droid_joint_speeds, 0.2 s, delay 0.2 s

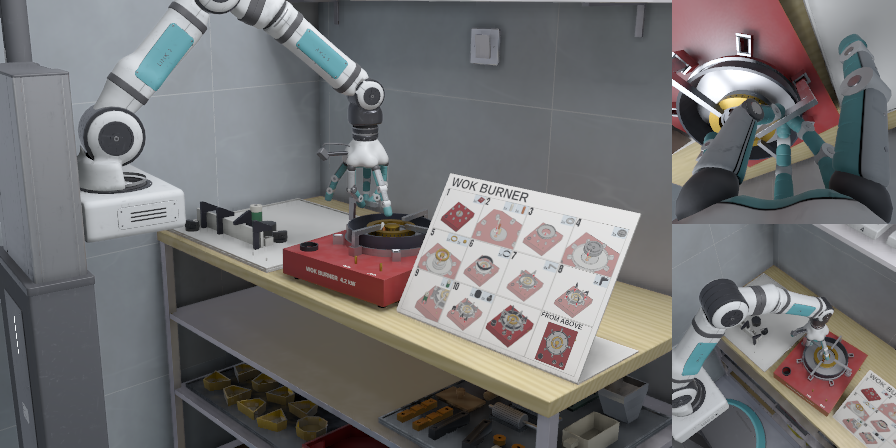R joints 10 32 98 3 49 -25, 618 -86 154, 3 4 -100, 97 22 4, 4, tips 0 -11 146, 90 -29 145, 6 8 146, -6 8 146, -97 -32 142. Torso joints 688. Base. Camera -443 -1584 626, 53 80 -28, 84 -55 -1

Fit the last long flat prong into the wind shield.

[0.01, -0.02, 0.05, 0.04, -0.06, -0.02, 1.00, 0.000, 0.000, 0.000, 0.000, 0.000, 0.000, 0.000, 0.000, 0.000, 0.000, 0.000, 0.000, 0.018, 0.004, 0.009, 0.000, 0.000, 0.000, 0.00]
